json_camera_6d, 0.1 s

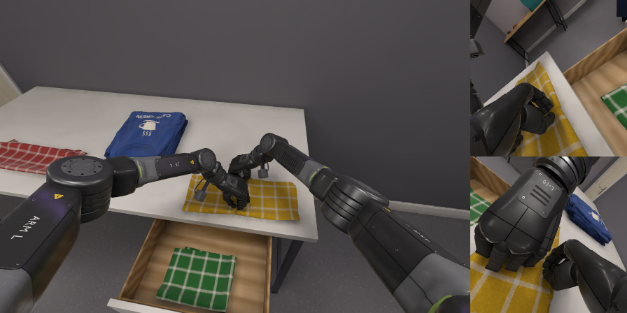R 17 97 824, 0 71 71, -97 -16 16, 0, tips 16 43 121, 21 57 124, 4 57 124, -12 54 122, -28 56 109. L 2 171 750, 0 71 71, -99 -9 9, 0, tips 16 -42 121, 21 -58 124, 4 -57 125, -13 -55 122, -28 -56 109. Base. Head -3 45. Camera 1486, 0 -71 -71
{"right": {"position": [0.017, 0.097, 0.824], "rotation": [-0.225, 0.690, -0.688, -0.974, -0.162, 0.156], "gripper": 0.000, "thumb": [0.016, 0.043, 0.121], "index": [0.021, 0.057, 0.124], "middle": [0.004, 0.057, 0.124], "ring": [-0.012, 0.054, 0.122], "little": [-0.028, 0.056, 0.109]}, "left": {"position": [0.002, 0.171, 0.750], "rotation": [-0.121, 0.704, -0.700, -0.993, -0.085, 0.086], "gripper": 0.000, "thumb": [0.016, -0.042, 0.121], "index": [0.021, -0.058, 0.124], "middle": [0.004, -0.057, 0.125], "ring": [-0.013, -0.055, 0.122], "little": [-0.028, -0.056, 0.109]}, "base": [0.000, 0.000, 0.000], "head": [-0.051, 0.780]}

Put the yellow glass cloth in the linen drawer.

{"right": {"position": [0.017, 0.096, 0.823], "rotation": [-0.225, 0.690, -0.688, -0.974, -0.161, 0.157], "gripper": 0.000, "thumb": [0.017, 0.049, 0.119], "index": [0.021, 0.051, 0.122], "middle": [0.004, 0.056, 0.123], "ring": [-0.012, 0.055, 0.122], "little": [-0.028, 0.056, 0.109]}, "left": {"position": [0.002, 0.169, 0.748], "rotation": [-0.121, 0.704, -0.700, -0.993, -0.086, 0.085], "gripper": 0.000, "thumb": [0.016, -0.048, 0.119], "index": [0.021, -0.052, 0.122], "middle": [0.004, -0.055, 0.123], "ring": [-0.012, -0.054, 0.121], "little": [-0.028, -0.056, 0.109]}, "base": [0.000, 0.000, 0.000], "head": [-0.051, 0.781]}
